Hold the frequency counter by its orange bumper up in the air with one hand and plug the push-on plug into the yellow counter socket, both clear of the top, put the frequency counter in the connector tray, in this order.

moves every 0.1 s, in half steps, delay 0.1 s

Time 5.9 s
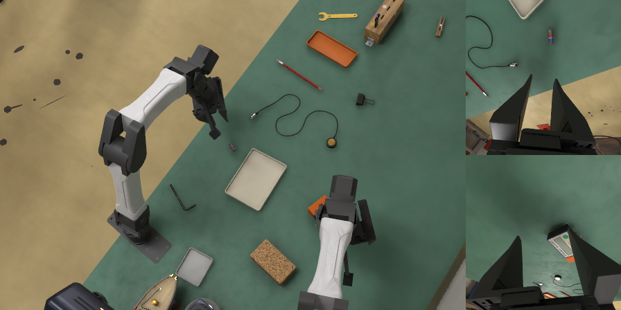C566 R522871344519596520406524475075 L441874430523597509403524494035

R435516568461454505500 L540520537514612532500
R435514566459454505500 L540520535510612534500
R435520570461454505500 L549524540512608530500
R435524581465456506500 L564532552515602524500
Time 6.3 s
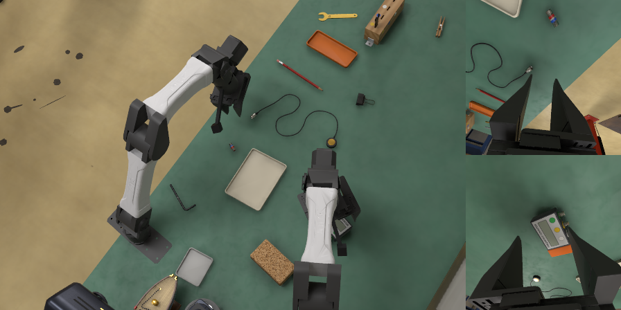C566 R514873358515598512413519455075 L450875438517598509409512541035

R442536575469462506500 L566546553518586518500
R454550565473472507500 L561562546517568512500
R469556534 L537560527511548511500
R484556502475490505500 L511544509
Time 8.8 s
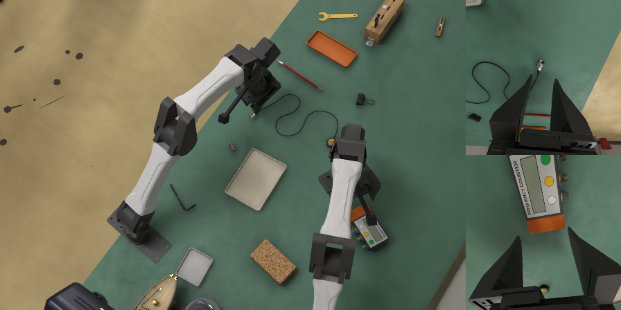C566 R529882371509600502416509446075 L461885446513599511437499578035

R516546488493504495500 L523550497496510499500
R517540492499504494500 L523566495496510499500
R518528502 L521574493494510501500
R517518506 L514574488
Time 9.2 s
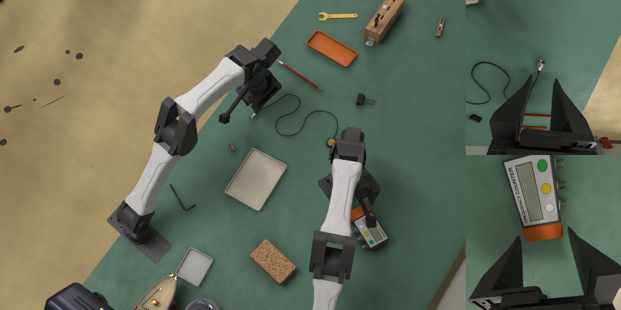C566 R529886369509600497416506446075 L462886446513598511438499579035

R515508508509502493500 L508566485494508503500
R513504506507502495500 L504556484494506503500
R513494506 L505544489
L507536491
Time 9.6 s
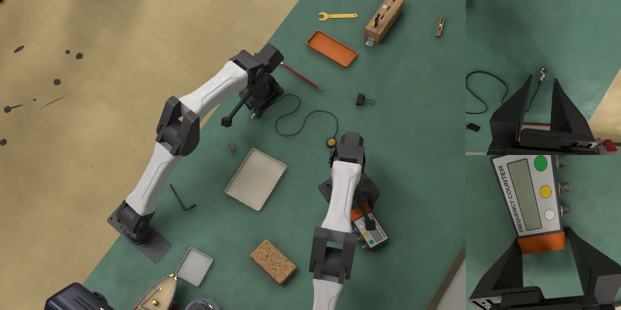C566 R529892369509599496416506446075 L462892445513599510439500580035

hold
hold
R512496498499502496494 L507512491498502500493
R511502491492502497460 L509496491500500498465
R511502489492500499460 L509492489501498496500
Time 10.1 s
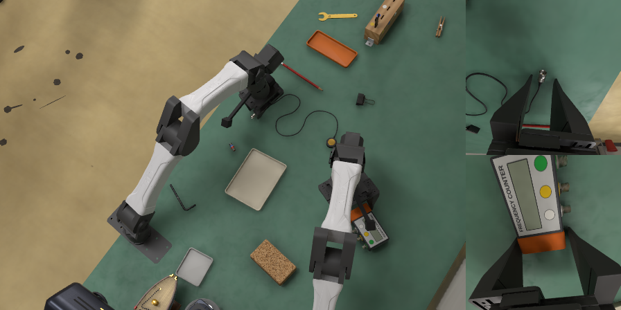C566 R529892369509599496416506446069 L462893445513599510440500580028

R511502493492502499490
R511504489490502499490
R510506487490502499490
hold
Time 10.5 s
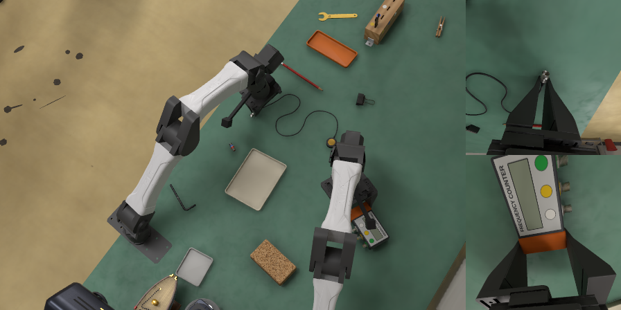C566 R530891369509599496416506446061 L462893445513599511439499580010

hold
hold
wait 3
R505476489492500497500 L507478489498500500500
R502446486 L505462489496500501500
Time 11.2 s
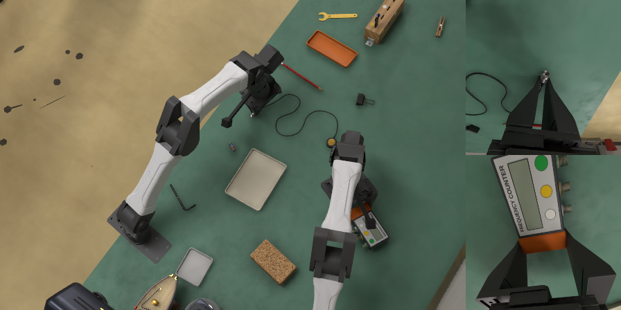C566 R530892369509599495416505446061 L462893445513599511439499579010

R495406479497498496500 L502440484495498505500
R488378468501498492500 L500424482
R487386458501498492500 L501436478
R486390454501498492500 L498464471493498509500
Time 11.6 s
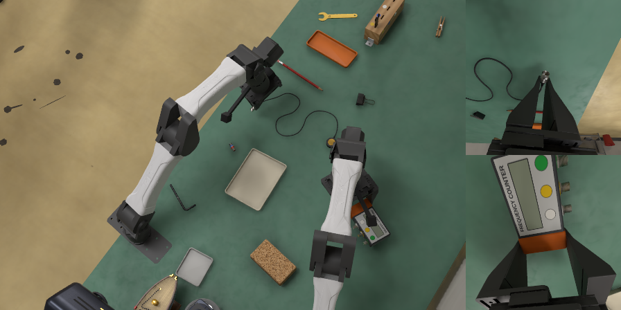C566 R529885370510599497417507445061 L464883446515598513439499579010

R488404454501498492500 L496486471
hold
hold
R495474463 L496518487495500507500
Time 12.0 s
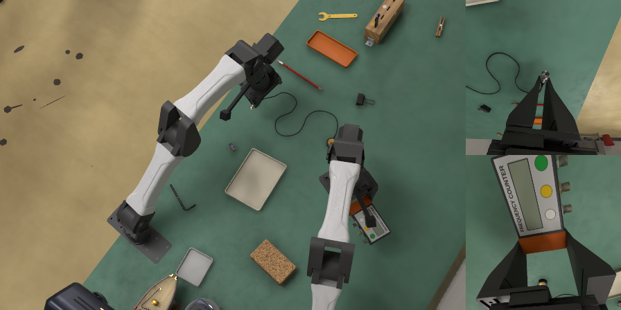C566 R528875369512599503417511445061 L463877444514598512439499579010

hold
L501516494
R494472469492504497500 L503514490498498504500
R491464477501520506500 L513500473503486494500
R484458484512542514500 L527484449508470483500
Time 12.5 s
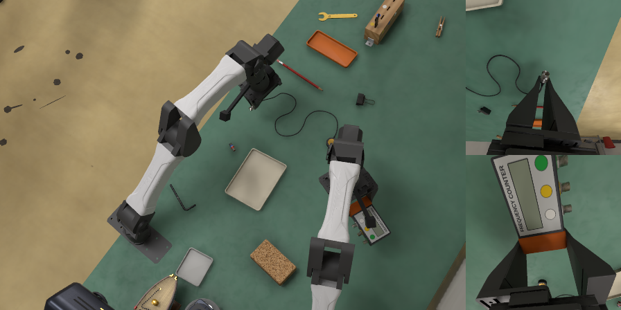C566 R528875368511599503417511445061 L463878443513599511439500579010

R473460487519574525500 L554470426512444465500
R465464488522602531500 L587438414523420444500
R468460486522620533500 L612416409529406429500
R471454486520630533500 L615416404528402425500
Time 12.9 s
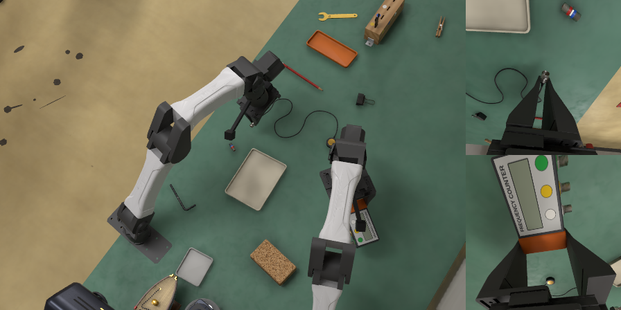C566 R525875367504600505405505469061 L464880430515598512425503566010

R472452484516630532500 L606430396517404426500
R470454486512626532500 L594446391507408430500
R467458488510624532500 L584452390500412434500
R463462489508622531500 L581448389497414431500
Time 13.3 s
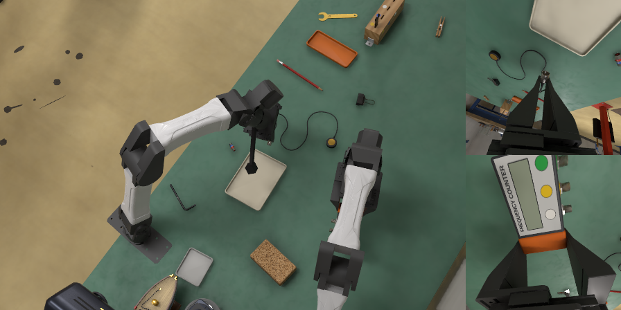C566 R523873365496600509401495516061 L475873415532591528410520539010

R461464489506620533500 L579442389495416429500
R459464491504620533500 L575438386493420429500
R459466489502616531500 L569440382490428432500
R461468487500610530500 L561452381490440438500
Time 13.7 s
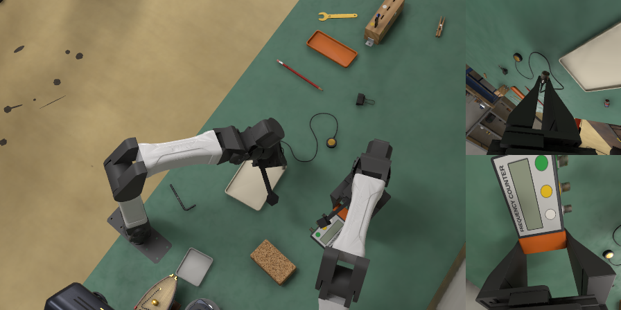C566 R519872361490599510422485561061 L484869396543582537410543510010

R464470485499594526500 L550476389490454452500
R467470488499580522500 L538500406492466469500
R475470493502560518500 L529504431
R480472496504544515500 L524498457498482488500
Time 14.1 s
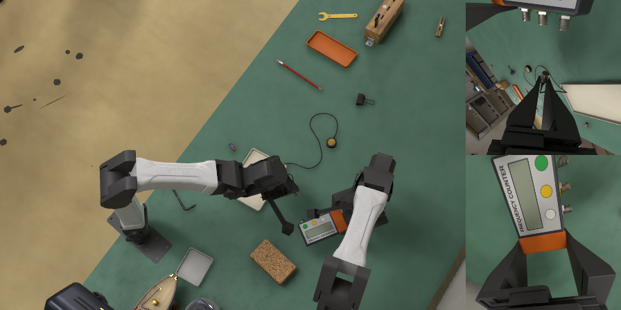C566 R515872357485598511457483589061 L491867376552575542420560492010

L517500478
R492474503507520509500 L511504493501490496500
hold
hold
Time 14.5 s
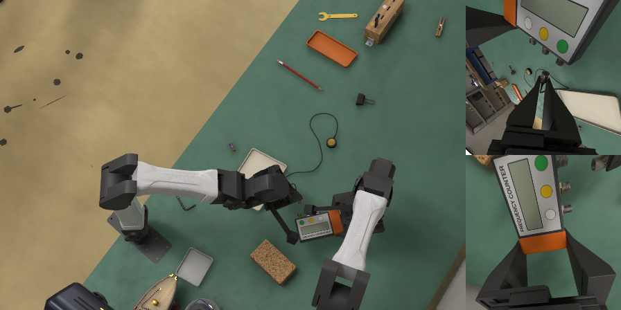C566 R513871356483598512472484595061 L493866370553573543424564487010

R496474503 L518502488498504498500
L525502477496512499500
L534506470494516499500
L539506465494518499500
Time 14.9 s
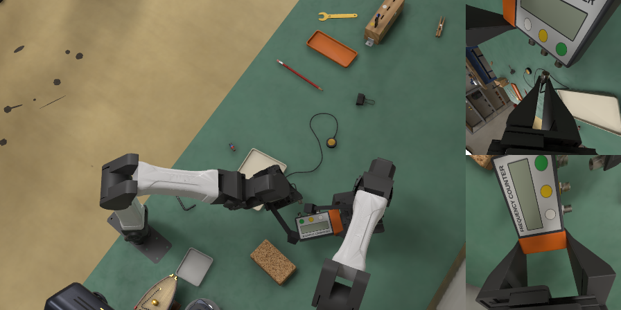C566 R513871356483598512474484595061 L493866370553573544424564486010

L540500467494516497500
L536496470495514495500
hold
hold
